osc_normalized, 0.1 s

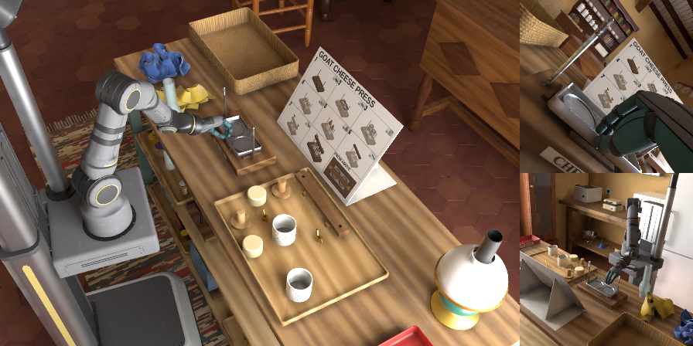R 454 219 860, 43 1 -90, 90 3 43, 4, tips 11 31 105, 16 47 105, 4 49 106. Camera 149 -1021 2084, 22 63 -74, 95 -32 1

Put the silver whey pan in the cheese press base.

[0.003, 0.001, 0.047, 0.000, 0.000, 0.000, 0.44, 0.001, -0.047, 0.000, 0.006, 0.040, 0.000, 0.001, 0.035, -0.001]
